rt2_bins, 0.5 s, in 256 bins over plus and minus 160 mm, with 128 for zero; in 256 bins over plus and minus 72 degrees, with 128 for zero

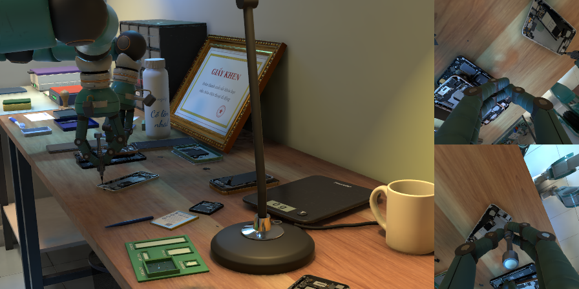R 484 -73 66, 0 -1 -100, -90 44 -1, 4, tips 0 -11 145, 12 10 146, -12 11 146. L 552 70 52, -28 -13 -95, -70 -65 29, 0, tips 0 5 145, 12 -3 147, -12 -5 146. Base. Camera 172 -1256 391, 43 87 -25, 90 -45 -2

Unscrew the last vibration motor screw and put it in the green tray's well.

0 128 128 126 128 128 128 255 128 128 128 128 128 128 128 128 128 128 128 128 128 128 128 255 128 128 128 128 128 128 128 128 128 128 128 128
